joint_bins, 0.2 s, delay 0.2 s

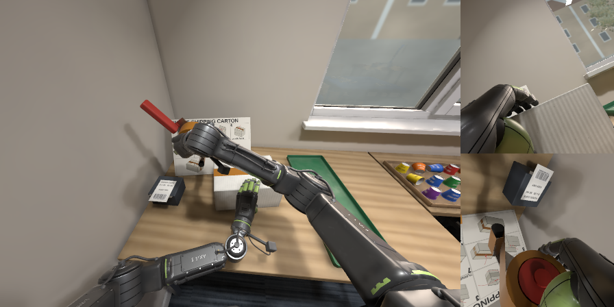R joints 70 4 -60 95 26 -78 -67, 588 84 311, 97 -12 -21, -3 81 -58, 96, tips 16 -10 123, 22 110 123, 5 107 125, -12 104 123, -28 101 104. L joints 35 8 -82 90 -64 -55 107, 489 -145 101, 75 -44 -50, -52 8 -85, 88, tips 15 4 124, 21 -98 125, 4 -99 125, -13 -99 121, -28 -99 105. Torso joints 414. Base. Head -5 38. Camera 107 -6 616, 79 -6 -61, -8 -100 0

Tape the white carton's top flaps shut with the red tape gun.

118 140 132 153 106 118 153 234 128 128 128 128 128 128 128 128 128 128 128 128 128 128 128 129 129 131 135 134 127 119 187 128 128 128 128 128 128 128 128 128 128 128 128 128 128 128 128 128 128 128 128 128
